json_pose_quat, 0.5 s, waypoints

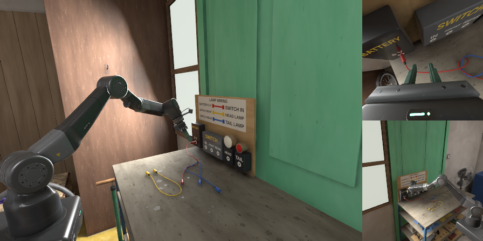R 746 344 112, 41 -9 -91, -23 -97 0, 31. Base. Camera 354 -707 450, 31 93 -20, 94 -33 -7
{"arm": {"position": [0.746, 0.344, 0.112], "rotation": [0.023, 0.970, -0.116, 0.213], "gripper": 0.031}, "base": [0.000, 0.000, 0.000]}

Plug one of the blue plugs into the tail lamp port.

{"arm": {"position": [0.715, 0.227, 0.110], "rotation": [0.087, 0.893, -0.396, 0.196]}}
